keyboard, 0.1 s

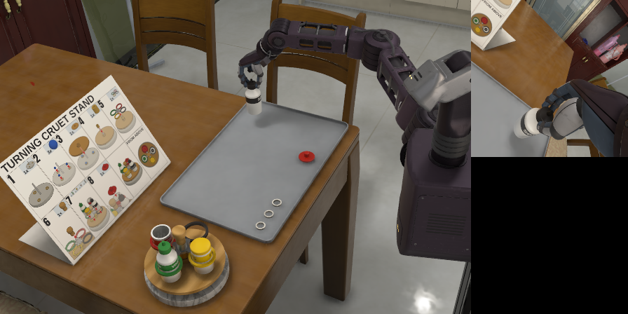R -35 954 1446, 0 100 0, -85 0 52, 21, tips 12 21 104, 21 54 106, 5 55 105, -8 33 50, -17 33 45. Base. Camera 1901, -6 65 76, 100 9 0

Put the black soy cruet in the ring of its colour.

> a7 r5 s22 q2 x15 index -1 -1 -1 ring 0 1 -2 little 0 1 -1
